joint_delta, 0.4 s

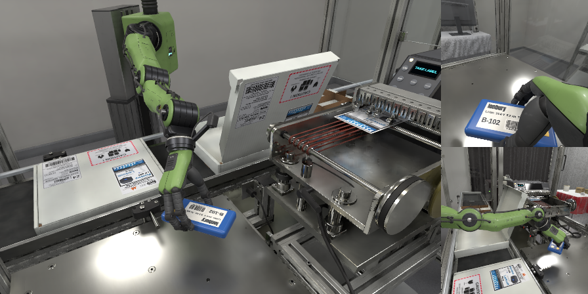R joints 63 53 23 -56 72, 523 -789 108, 46 -12 -88, -26 -97 0, 64, tips 15 6 125, 23 85 125, 6 87 125, -10 44 56. Torso joints 693. Camera 713 -1231 547, -25 83 -50, 96 28 -3

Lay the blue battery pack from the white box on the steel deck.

R500502512488499485t503538493i499481498m500481497r500500500 T462
